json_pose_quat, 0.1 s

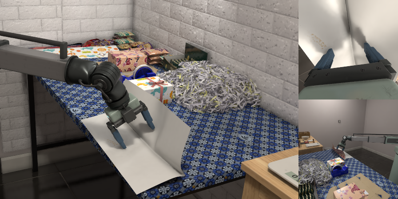R 71 -982 39, 32 -34 -88, 60 -65 47, 94. Camera -983 -1288 597, 90 23 -37, 27 -96 6
{"arm": {"position": [0.071, -0.982, 0.039], "rotation": [0.224, 0.904, 0.352, 0.088], "gripper": 0.094}}

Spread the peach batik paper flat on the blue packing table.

{"arm": {"position": [0.074, -0.986, 0.030], "rotation": [0.151, 0.919, 0.358, 0.059]}}
